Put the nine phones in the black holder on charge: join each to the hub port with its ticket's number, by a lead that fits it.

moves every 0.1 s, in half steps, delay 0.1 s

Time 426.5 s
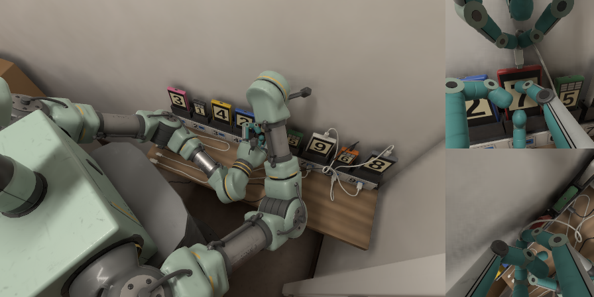C561 R530664376519586547473550418018t500528600i506509644m491509643e527654292 L527682371550499586578458454010t500499646i516490608m483490609e444670365

hold
R497492499 L498498505
R496488497 L497498504
R490488485502502499500 L495498498t500505502
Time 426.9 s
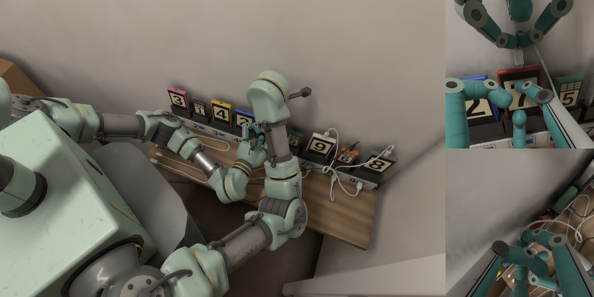C561 R530663376519586547473550418019t500528601i506510644m491509644e527653292 L527682370550499586578458454010t500499647i516490608m483490609e444670365

R484492472502504499500 L489500496497500499500
R484496472 L473500495495502498500
L455502499490504498500
L428506508484508499500t500498499
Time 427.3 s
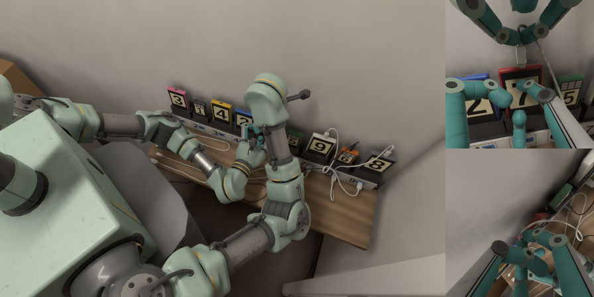C561 R529662373520586547472551419019t500528601i506510644m491509644e529654290 L525682370551501586578457455012t500504648i516490608m483490609e441672366

L409510518477510498500t500497498
R496496500500500500500 L398512523474512497500t500497498
L401512525474512497500t500498499
R497496499 L418510519479510497500
